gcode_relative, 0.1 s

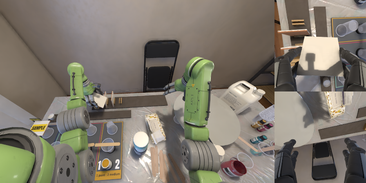R 555 -172 302, 34 2 -94, 0 100 2, 126, tips 18 -74 147, 18 74 147, -18 74 147, -18 -74 147. L 523 361 168, -9 -24 -97, -99 -9 11, 95, tips 18 57 147, 18 -54 147, -18 -43 147, -18 45 146. Base. Camera 118 7 784, 65 9 -76, 14 -99 0

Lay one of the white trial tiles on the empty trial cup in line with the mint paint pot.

T1 G91 G1 X-0.7 Y1.5 Z0.5
T2 G91 G1 X-0.6 Y1.3 Z-0.2 A0.0 B0.0 C0.0 S80.2
M100 (base) -17.3 19.8 2.3
